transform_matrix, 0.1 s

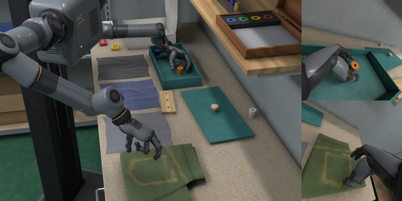R 468 -348 925, 0 -1 -100, 100 1 0, 80, tips 17 -2 123, 28 95 125, 6 95 125, -13 40 67. L 383 430 835, 28 -81 -52, -90 -41 13, 52, tips 17 -13 123, 27 -81 125, 6 -81 125, -13 -40 67. Base. Camera 869 -1372 1805, -29 80 -53, 95 32 -3
right matrix: -0.013 1.000 -0.002 0.468 1.000 0.013 -0.005 -0.348 -0.005 -0.002 -1.000 0.925; gripper: 0.080; thumb: 0.017 -0.002 0.123; index: 0.028 0.095 0.125; middle: 0.006 0.095 0.125; ring: -0.013 0.040 0.067
left matrix: 0.319 -0.904 0.285 0.383 -0.429 -0.406 -0.807 0.430 0.845 0.135 -0.517 0.835; gripper: 0.052; thumb: 0.017 -0.013 0.123; index: 0.027 -0.081 0.125; middle: 0.006 -0.081 0.125; ring: -0.013 -0.040 0.067
base: 0.000 0.000 0.000

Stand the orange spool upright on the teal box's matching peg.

right index: 0.028 0.095 0.124
left matrix: 0.324 -0.906 0.272 0.384 -0.457 -0.402 -0.794 0.430 0.828 0.132 -0.544 0.836; ring: -0.013 -0.041 0.066
